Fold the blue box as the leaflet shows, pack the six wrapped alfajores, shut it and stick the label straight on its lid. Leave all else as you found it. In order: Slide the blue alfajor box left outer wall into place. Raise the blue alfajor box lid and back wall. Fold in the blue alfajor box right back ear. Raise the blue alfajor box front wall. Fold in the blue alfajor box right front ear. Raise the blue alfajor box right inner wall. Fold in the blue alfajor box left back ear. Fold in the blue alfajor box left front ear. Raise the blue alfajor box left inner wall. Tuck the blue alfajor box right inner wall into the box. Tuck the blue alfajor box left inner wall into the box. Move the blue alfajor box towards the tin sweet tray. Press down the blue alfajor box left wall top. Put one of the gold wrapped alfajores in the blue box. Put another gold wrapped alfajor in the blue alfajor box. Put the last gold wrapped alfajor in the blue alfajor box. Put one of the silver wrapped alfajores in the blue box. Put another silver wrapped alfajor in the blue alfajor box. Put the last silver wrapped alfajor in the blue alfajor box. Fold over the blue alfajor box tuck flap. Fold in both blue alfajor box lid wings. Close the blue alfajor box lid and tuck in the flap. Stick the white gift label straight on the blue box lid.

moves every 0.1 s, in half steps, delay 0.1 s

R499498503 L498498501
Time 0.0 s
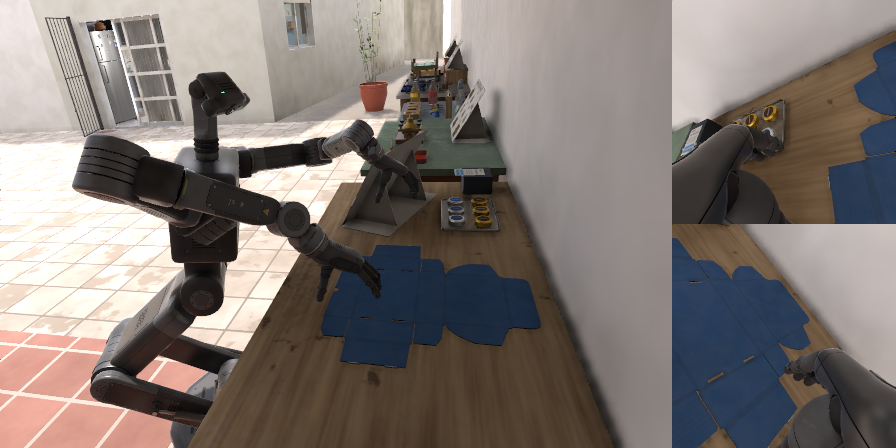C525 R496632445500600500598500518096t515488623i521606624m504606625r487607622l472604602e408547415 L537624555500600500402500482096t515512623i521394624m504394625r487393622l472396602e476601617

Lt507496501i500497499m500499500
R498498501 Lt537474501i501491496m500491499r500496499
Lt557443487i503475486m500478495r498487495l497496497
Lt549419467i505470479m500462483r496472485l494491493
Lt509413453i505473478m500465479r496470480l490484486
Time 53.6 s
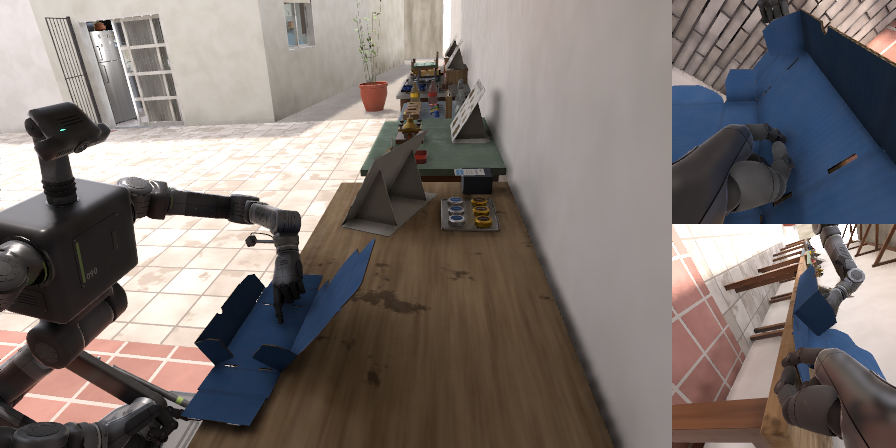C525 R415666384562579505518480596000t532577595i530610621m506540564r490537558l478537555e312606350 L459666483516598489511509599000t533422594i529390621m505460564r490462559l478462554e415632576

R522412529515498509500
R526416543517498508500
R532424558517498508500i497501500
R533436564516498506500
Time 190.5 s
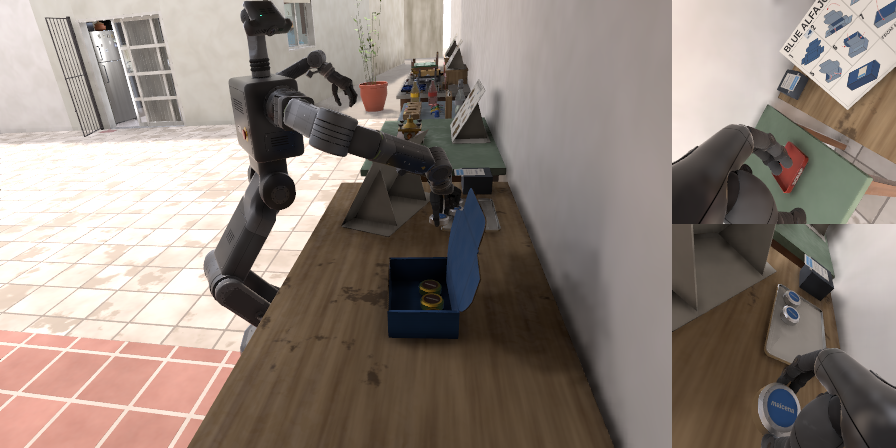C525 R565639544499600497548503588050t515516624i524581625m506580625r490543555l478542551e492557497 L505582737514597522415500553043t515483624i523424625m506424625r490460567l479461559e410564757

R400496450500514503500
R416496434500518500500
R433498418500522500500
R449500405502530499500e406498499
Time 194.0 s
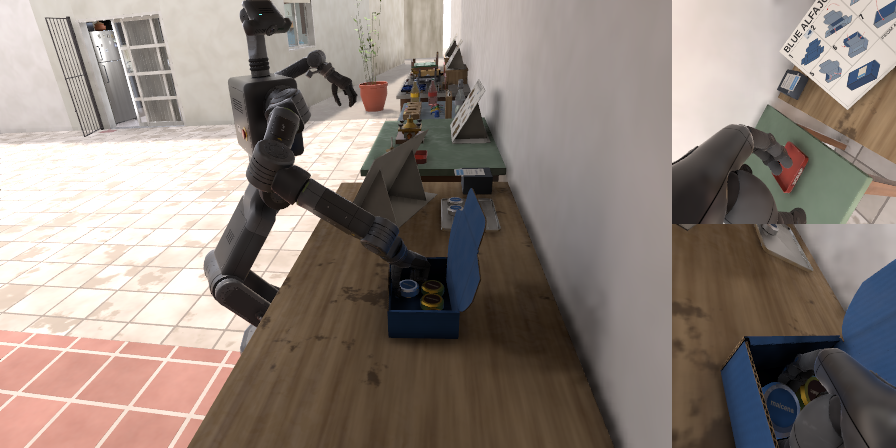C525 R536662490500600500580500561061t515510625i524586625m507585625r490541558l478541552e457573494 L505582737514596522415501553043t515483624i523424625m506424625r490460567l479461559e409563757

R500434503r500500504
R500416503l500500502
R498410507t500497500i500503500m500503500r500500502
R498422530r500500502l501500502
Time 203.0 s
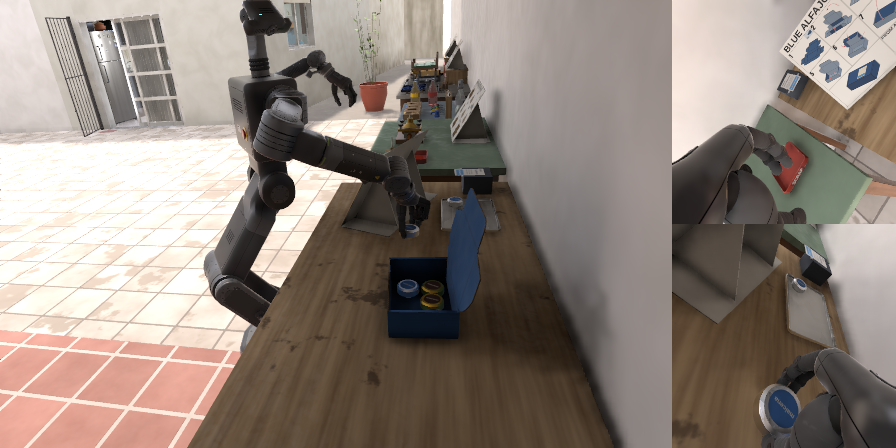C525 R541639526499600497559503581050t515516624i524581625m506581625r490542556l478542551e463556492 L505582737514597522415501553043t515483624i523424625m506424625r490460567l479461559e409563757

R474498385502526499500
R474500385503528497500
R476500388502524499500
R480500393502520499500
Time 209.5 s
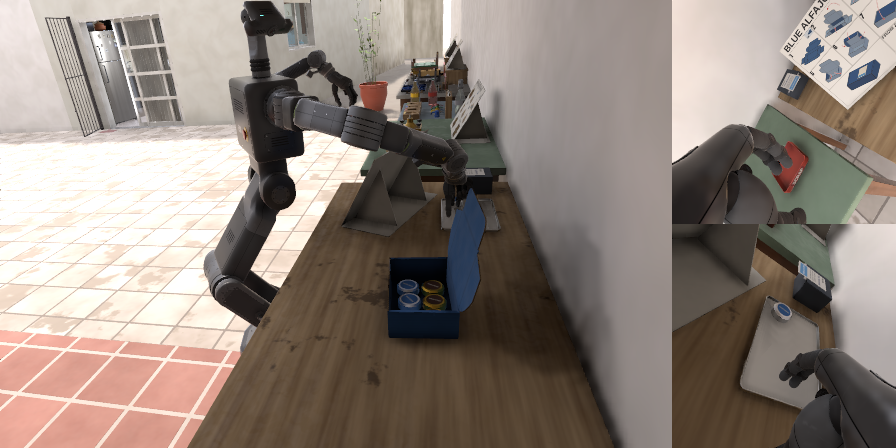C525 R584640567498600498544503590077t515501625i524593626m507593625r490540566l479539559e515560510 L505582738514597522415500553043t515483624i523424625m506424625r490460567l479461559e409564757

R541504598502490499500
R528504608503486497500
R525504614502484496500
R522506619500484497500
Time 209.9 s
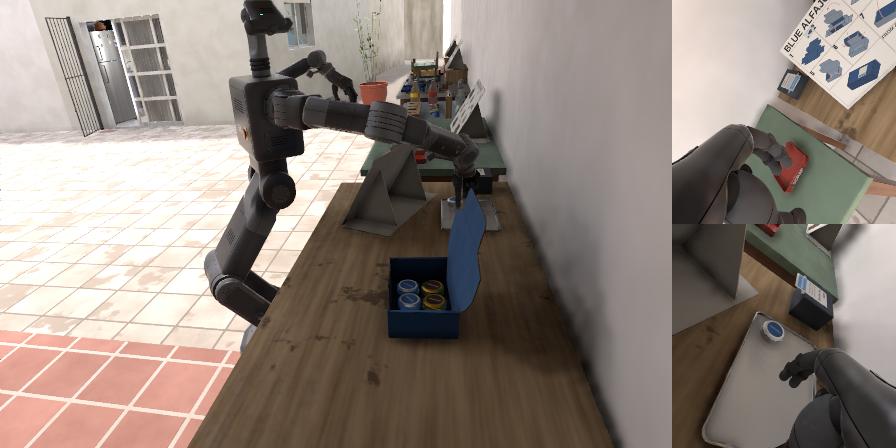C525 R593641586499600499537502593077t515501625i524593626m507593625r490540566l479539559e529561524 L505582738514597522415500553043t515483624i523424625m506424625r490460567l479461559e409563757

R520504620502484499500e553512591
R518508614502486499500
R518508609502488499500
R514512594502492499500
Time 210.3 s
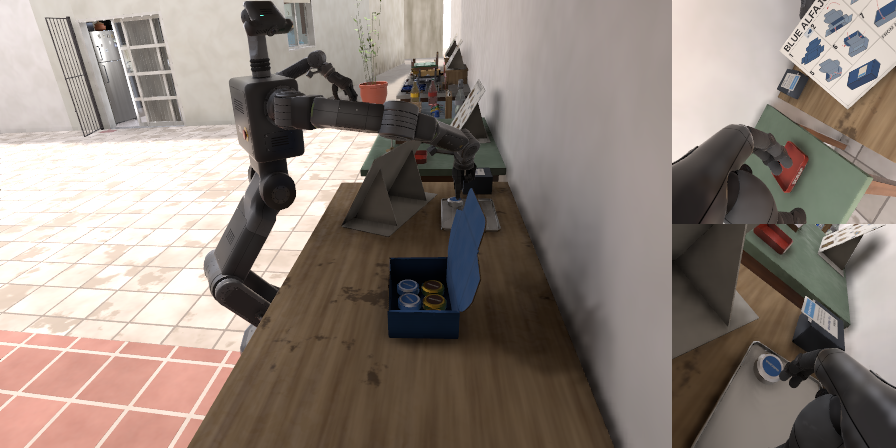C525 R598643609500600499527501596077t515501625i524593626m507593625r490540566l479539559e539564541 L505582738514597522415500553043t515483624i523424625m506424625r490460567l479461559e409564757

R512518578
R511526561
R508530548
R504522527
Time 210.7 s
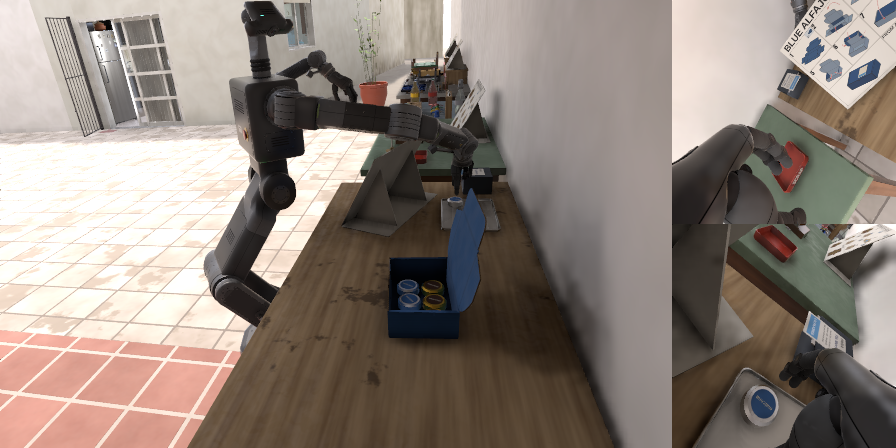C525 R601647625500600500523500597077t515501625i524593626m507593625r490540566l479539559e543569556 L505582738514597522415500553043t515483624i523424625m506424625r490460567l479461559e409564757

R500510510
R500500500
hold
hold
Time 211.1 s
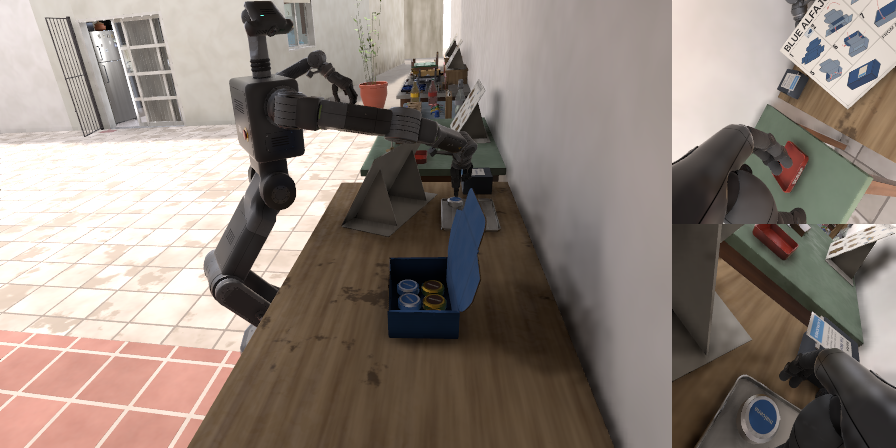C525 R601650629500600500523500597077t515501625i524593626m507593625r490540566l479539559e543572560 L505582738514597522415501553043t515483624i523424625m506424625r490460567l479461559e409564757

hold
hold
R497498497
R496496495
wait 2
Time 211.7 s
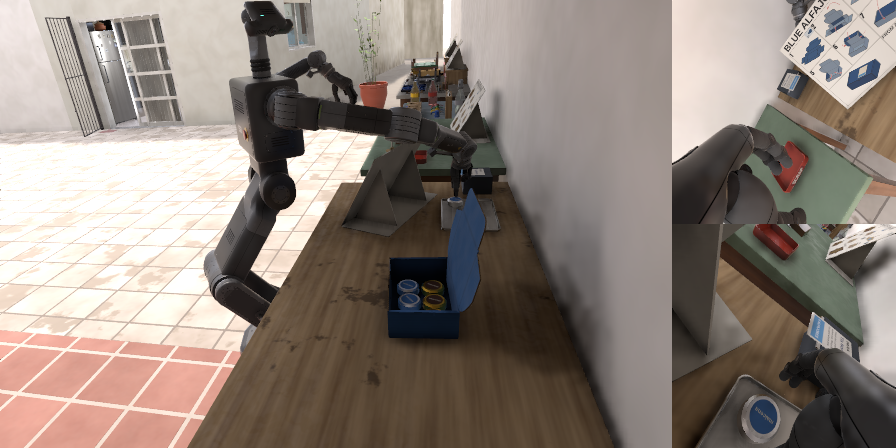C525 R601650629500600500523500597077t515501625i524593626m507593625r490540566l479539559e543572560 L505582738514597522415500553043t515483624i523424625m506424625r490460567l479461559e409564757

hold
R501524502i500499500m500499500e499514518
R501548504t500503500m500498500e498530530
R499556506t500501500
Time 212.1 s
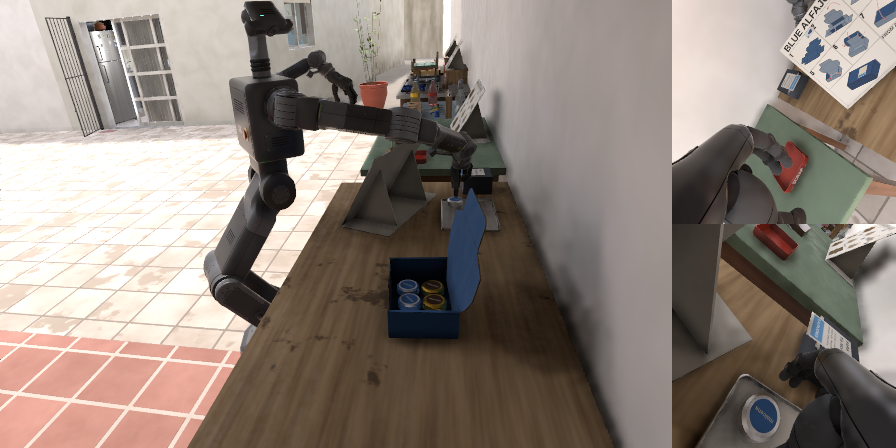C525 R601651629500600500523500597076t515501625i524593626m507593625r490540566l479539559e543572560 L505582738514597522415501553043t515483624i523424625m506424625r490460567l479461559e409564757

R500544503t500502500
R500526500t500507500i499496500m500496500r500501498l500501498
R499516498t500503500i500496500m500497500r500501500l501500500
R499506498t500503500i500498500m500497500
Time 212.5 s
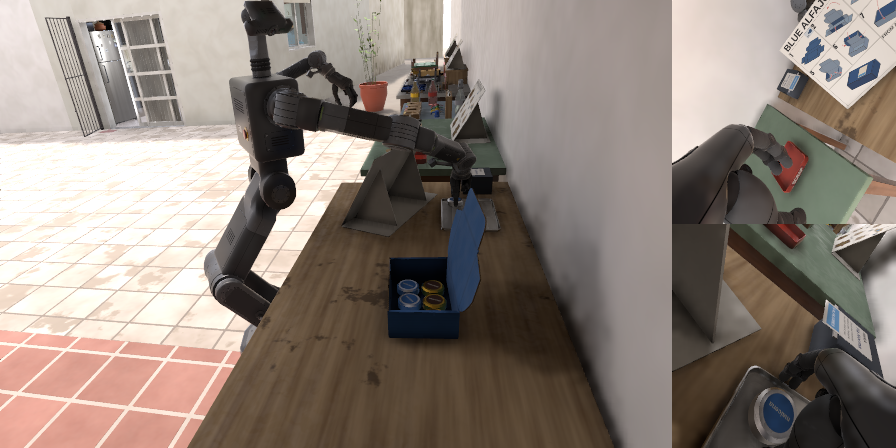C525 R601661630500600500523500597071t515505625i524591626m507590625r490540565l478539559e542578565 L505582738514597522415500553043t515483624i523424625m506424625r490460567l479461559e409564757

Rt500508500i500496500m499494500r500500498l500500499
Rt500499500i500499500m499499501r500499501l500500501
Rt500499500i500499500m500497501l500500501
Rt500499500m500499501l500500501
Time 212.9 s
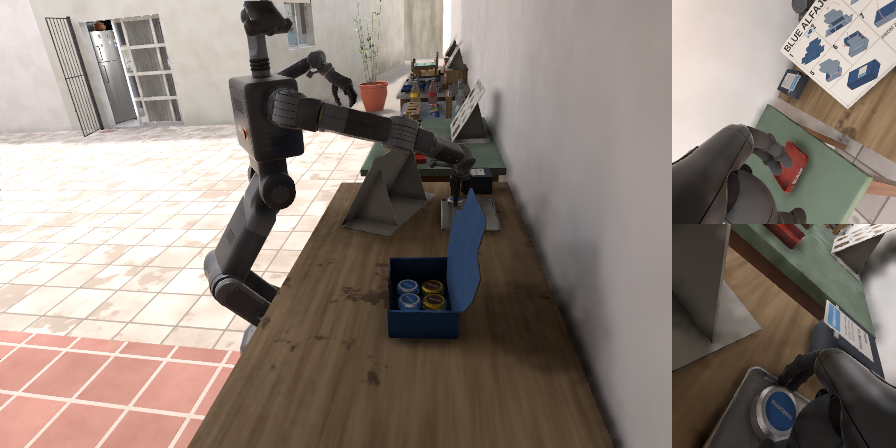C525 R601661630501600501523499597061t515511625i524587626m506587625r490540564l479539558e542579566 L505582738514597522415501553043t515483624i523424625m506424625r490460567l479461559e409564757

Rt500506500i500498500m500497500r500501499l500500499
Rt501511499i500495500m500495500r500500497l500500497
Rt501514498i500493499m500493499l501500497
Rt500507499i500495500m500495500r500500497
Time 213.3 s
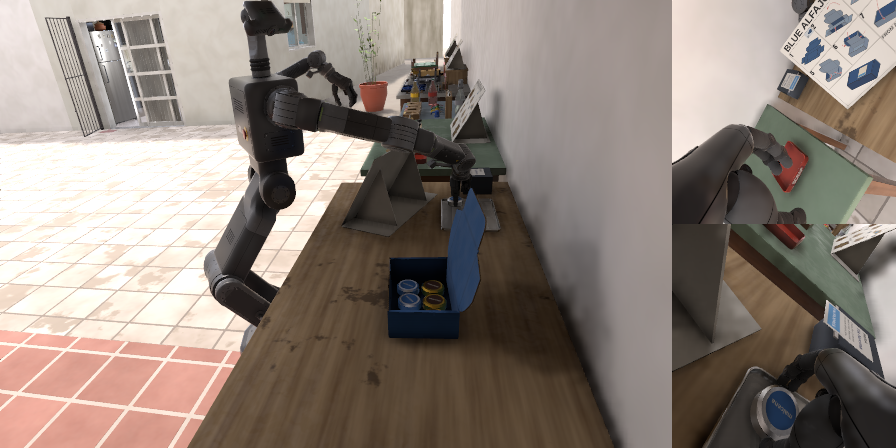C525 R601661630501600501523499597057t515514625i524586626m506586625r490540565l479539558e542579566 L505582738514597522415501553043t515483624i523424625m506424625r490460567l479461559e409564757

Rt499499500i500499500m500499500r500500502l500500502
Rt500504500i499496500m500496500r500501502l500500502
Rr499501500l500501500
Rr500500498l500501498
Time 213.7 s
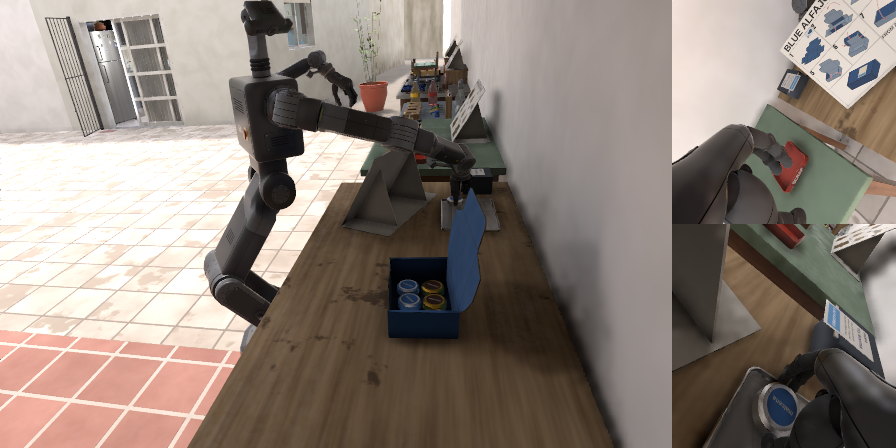C525 R602661630500600501523499597054t515516624i524586625m506584625r491540565l479539558e542579566 L505582738514597522415501553043t515483624i523424625m506424625r490460567l479461559e409564757

Ri500496500r500500497
R499498493l500500498
R499488493r500501498
R498468494t500505499
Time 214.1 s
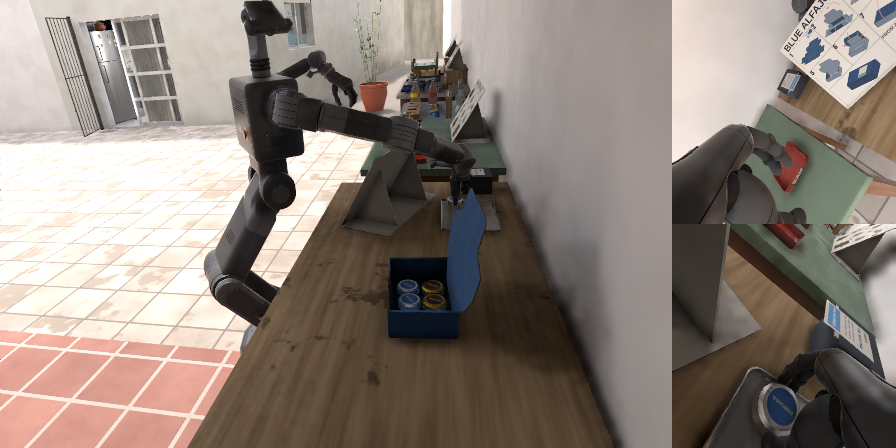C525 R601661630500600501523499597053t516517624i524586625m506584625r490541562l479540556e542579566 L505582738514597522415501553043t515483624i523424625m506424625r490460567l479461559e409564757

R498446494t500508499i500496500m500495499r500501498l500500499
R494428479t500510499i500495500m500494499l500501498
R492424458e502444442
R487436436t500512498i499494500m500493499r499501498l500501498e495450430
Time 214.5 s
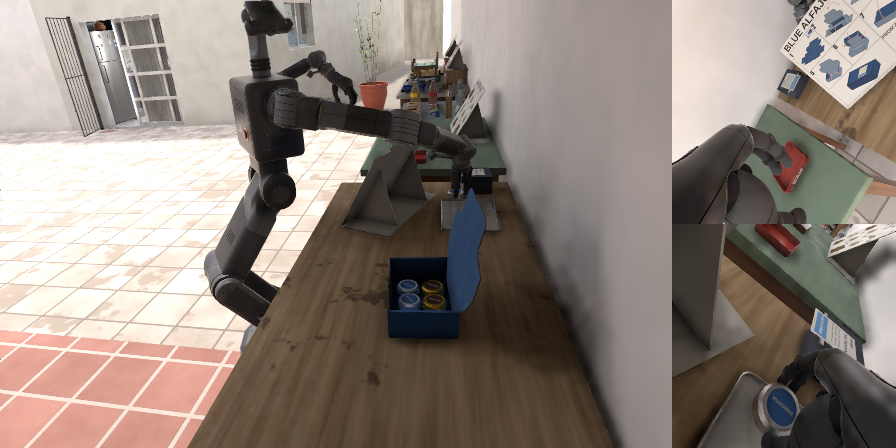C525 R601651628500600500523500597051t515517624i524584625m506583625r490542560l478540554e543573560 L505582738514597522415501553043t515483624i523424625m506424625r490460567l479461559e409564757

R483458419500502500500t500513498i499493500m500492499e483460421
R482474401498506501500t501515498r500501498l500501498
R480482390498510501500
R479488385498514501500
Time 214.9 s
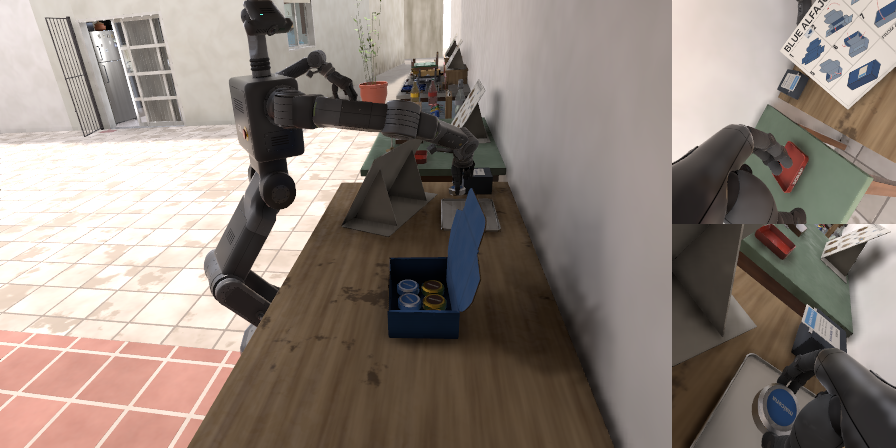C525 R598643611501600499526500597050t515518624i524583625m506582625r490543558l478542552e540564545 L505582738514597522415501553043t515483624i523424625m506424625r490460567l479461559e409563757

R477490382498516501500m500492499r500500498
R477492382498516501500e453486420
R475492384498516501500e450482425
R470492390498514501500
